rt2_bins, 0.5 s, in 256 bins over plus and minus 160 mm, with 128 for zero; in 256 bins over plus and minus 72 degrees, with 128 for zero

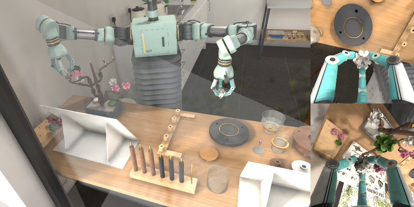R 411 -468 1083, 0 7 -100, 20 98 7, 33, tips 0 -23 147, 20 12 146, -23 13 147. L 512 316 958, 0 -1 -100, 40 -91 1, 34, tips 0 25 146, 23 -12 146, -21 -12 146. Base. Camera 1466 24 1577, -82 -4 -57, 1 100 -8

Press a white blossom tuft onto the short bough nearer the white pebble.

0 128 129 121 128 128 128 222 128 128 128 129 128 129 128 128 128 128 128 128 128 128 128 221 128 128 128 128 128 128 128 128 128 128 128 128
